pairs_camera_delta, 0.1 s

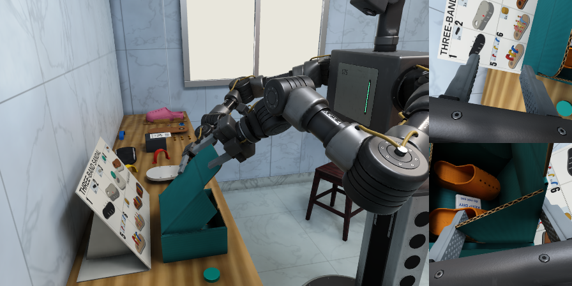R -78 118 1029, -22 69 -69, -72 -59 -36, 80. L -24 35 788, -76 47 44, 64 67 39, 50. Base. Camera 611, -2 -94 -34

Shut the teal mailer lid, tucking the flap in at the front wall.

R: position x=+0 y=+1 z=+0 rotation rx=+0.3 ry=+0.0 rz=-0.3 grip=-6 | L: position x=-8 y=-13 z=+57 rotation rx=-0.4 ry=+0.4 rz=+0.0 | base forward=+0 left=+0 turn_left=+0.0
